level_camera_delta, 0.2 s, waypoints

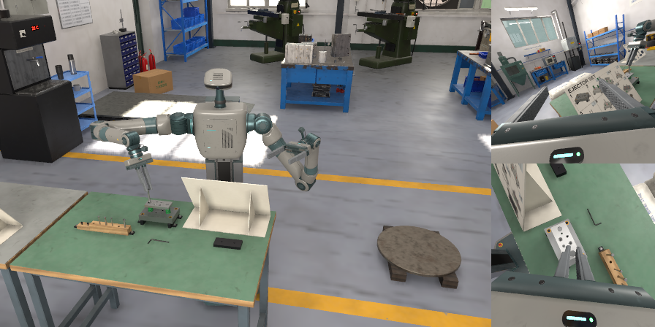R -494 967 1709, 29 91 -30, -71 0 -70, 14. L 163 818 1733, -72 7 -69, -68 13 72, 128. Base. Camera 2002, 0 44 90, 100 1 0

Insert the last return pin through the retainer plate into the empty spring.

R500511500500501500486 L500500500500500500500 B500500500
